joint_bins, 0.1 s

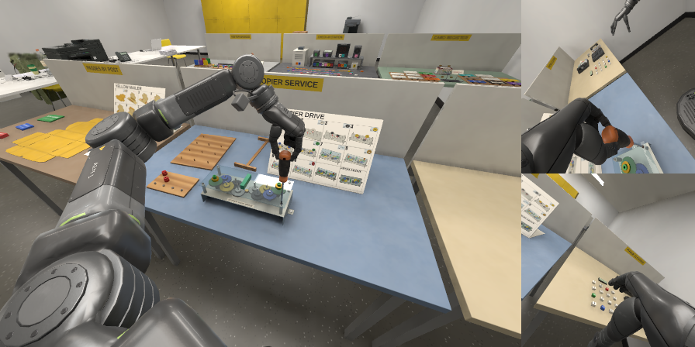R joints -31 63 46 131 58 -52 23, 407 -412 222, 42 2 -91, 91 4 42, 96, tips 15 -12 123, 21 106 124, 4 106 125, -13 107 122, -28 104 102. L joints 97 63 -75 95 115 -78 -34, 464 261 291, 0 0 -100, -37 93 0, 12, tips 16 -26 124, 16 -61 125, 7 -45 62, -11 -43 56, -22 -42 51. Torso joints 290. Base. Head 37 38. Camera 82 51 591, 60 47 -64, 60 -80 -3

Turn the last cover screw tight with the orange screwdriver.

128 128 128 128 128 128 128 255 128 128 128 128 128 128 128 128 128 128 128 128 128 128 128 132 131 123 133 122 134 144 0 128 128 128 128 128 128 128 128 128 128 128 128 128 128 128 128 128 128 128 128 128
